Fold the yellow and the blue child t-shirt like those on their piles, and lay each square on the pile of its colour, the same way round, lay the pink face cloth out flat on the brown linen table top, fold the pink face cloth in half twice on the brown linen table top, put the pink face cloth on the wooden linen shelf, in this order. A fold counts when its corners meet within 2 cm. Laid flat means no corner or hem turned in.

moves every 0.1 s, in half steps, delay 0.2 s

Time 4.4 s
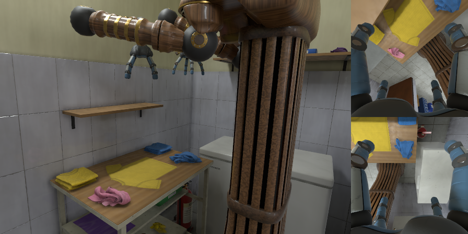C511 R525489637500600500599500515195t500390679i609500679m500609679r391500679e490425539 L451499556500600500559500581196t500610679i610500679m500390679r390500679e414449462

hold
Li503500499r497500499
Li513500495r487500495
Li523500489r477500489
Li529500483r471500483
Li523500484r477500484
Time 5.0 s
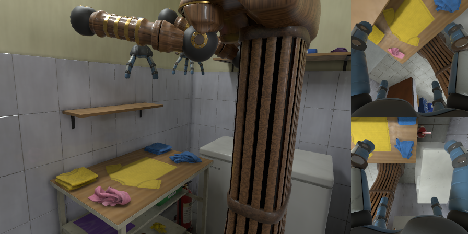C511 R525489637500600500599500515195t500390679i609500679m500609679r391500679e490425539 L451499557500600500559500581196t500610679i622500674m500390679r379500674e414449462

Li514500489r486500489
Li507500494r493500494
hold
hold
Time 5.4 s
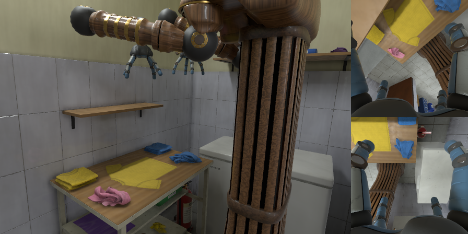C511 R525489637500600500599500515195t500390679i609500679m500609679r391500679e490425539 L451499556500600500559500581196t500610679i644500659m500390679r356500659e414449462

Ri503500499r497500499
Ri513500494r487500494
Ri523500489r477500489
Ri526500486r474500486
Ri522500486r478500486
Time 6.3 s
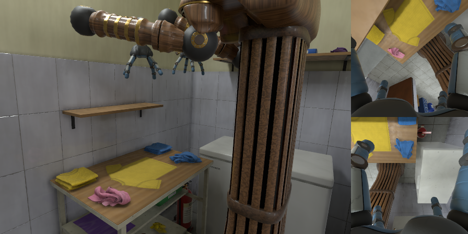C511 R525489637500600500599500515195t500390679i642500661m500609679r358500661e490425539 L451499556500600500559500581196t500610679i646500658m500390679r354500658e414449462

L501508492500498500500t500494500m500506500e499496493
L499524480500494500500t500488500m500512500e499482476
Re494512505 L498536468500490500500t500489500m500512500e497488464
L497544461500488500500t500491500m500511500e491510459
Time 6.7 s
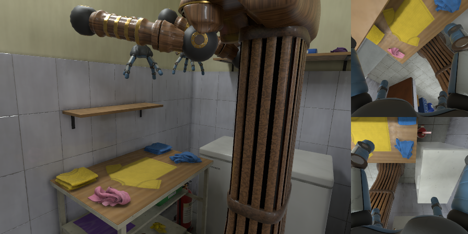C511 R525489637500600500599500515195t500390679i645500658m500609679r355500658e490425539 L451501555500600500558500581192t500606679i646500658m500394679r354500658e414447459

L496550460500486500500t500494500m500511500
L494556457500486500500t500495500m500511500
L494560454502486499500t500495500m500511500
L495564448500484500500t500493500m500511500
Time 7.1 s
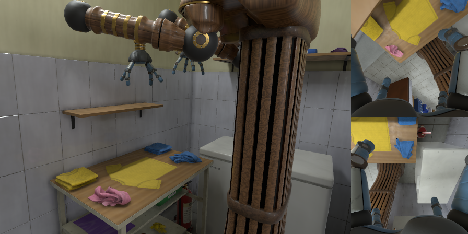C511 R525489637500600500599500515195t500390679i645500658m500609679r355500658e490426539 L449512547500600500550501587165t500594679i646500658m500409679r354500658e412450450

L496566447500482500500t500492500m500511500
L496566447500482500500t500492500m500511500
L495568445500482500500t500492500m500512500
L493568447500482500500t500492500m500512500
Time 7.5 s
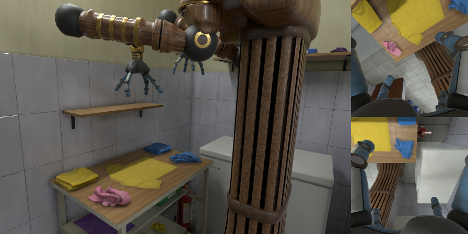C511 R524489637500600500599500515195t500390679i645500658m500609679r355500658e490426539 L448526536500600500538500592143t500585679i646500658m500422679r354500658e410458437

L495568448500484500500t500492500m500512500
L495566448500484500500t500492500m500512500
L494562451500484500500t500492500m500512500
L496560452498484501500t500490500m500512500e504542453
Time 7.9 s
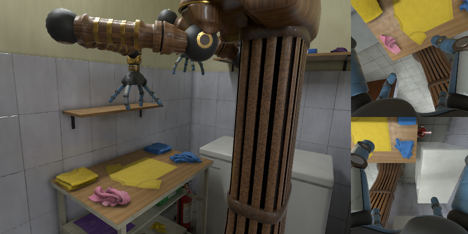C511 R524489637500600500599500515195t500390679i645500658m500609679r355500658e490426539 L446542524500600500526500597120t500575679i646500658m500436679r354500658e410466425

L496556457498486501500t500489500m500513500
L496552460500488500500t500488500m500513500
L497544464500488500500t500488500m500513500
L499538470500490500500t500487500m500513500
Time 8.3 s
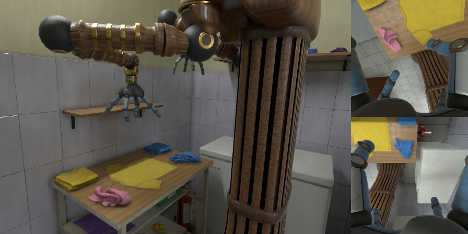C511 R524489637500600500599500515195t500390679i645500658m500609679r355500658e490426539 L444555514500600500514500599093t500563679i646500658m500451679r354500658e412474415

L501524482501494502500t500487500m500513500
L501508492t500487500m500506500
L504500499498498501500t500487499m500506499
Lt500487499
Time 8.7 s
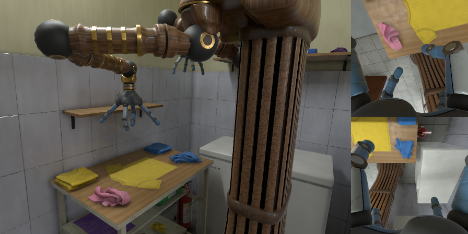C511 R524489637500600500599500515195t500390679i645500658m500609679r355500658e490426539 L443563508500600501508499600062t500547679i646500658m500466680r354500658e413477409

Lt500496499
Lt500495497i497500503m500513495r503500503
Lt500498500i501500500m500501500r499500500
hold
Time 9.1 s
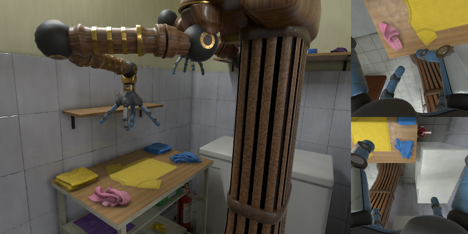C511 R524489637500600500599500515195t500390679i645500658m500609679r355500658e490426539 L443563508500600500507500600046t500535678i646500658m500469679r354500658e413477410

L506496501i501500499r499500499
Lt500497501
R504500502 Lt500494497i499500501m500511495r501500501
Lt500486493i496500503m500522489r504500503
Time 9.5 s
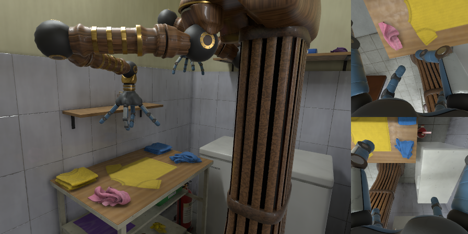C511 R524489637500600500599500515195t500390679i645500658m500609679r355500658e490426539 L443562508500600500507500600042t500533678i645500658m500471678r355500658e413477410

Lt500498499i501500499m500502499r499500499
Lt500497500i499500500m500503499r501500500
R507500502502500499500 Lt500508504i504500497m500487506r496500497
R511502507505502496500 Lt500505503m500490505
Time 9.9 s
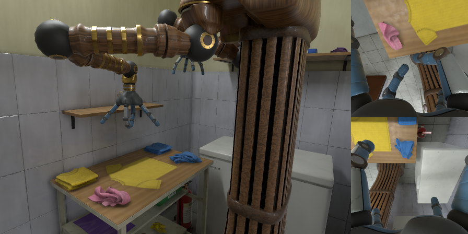C511 R524489637500600500599500515195t500390679i645500658m500609679r355500658e490426539 L443562508500600500507500600022t500524675i643500660m500483673r357500660e413477410

R518506514508506491500
R526508520512508486500 Lm500495502
R531508526516510482500
R534506530519510479500
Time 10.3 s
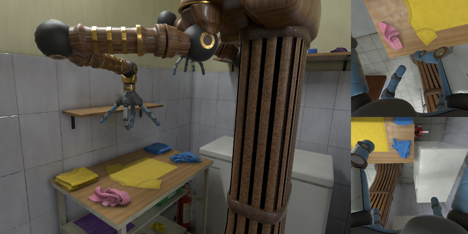C511 R527490639505600504599494512195t500390679i645500658m500609679r355500657e488431539 L443562508500600500507500600039t500530679i646500658m500472679r354500658e413477410

R538504531523510477500
R542498533527512476500
R543492535529512475500
R540488535529510475500
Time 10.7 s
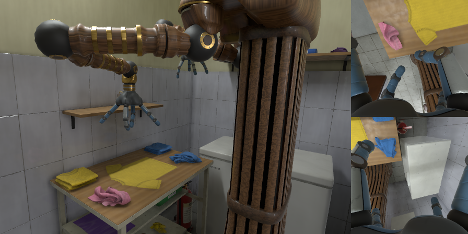C511 R535491646522596518597477502195t500390679i645500657m500609679r355500657e484444537 L443562508500600500507500600040t500530679i646500658m500470679r354500658e413477410

R536484533529508475500
R532482528528506478500
R526478523525504480500
R521478519522504483500
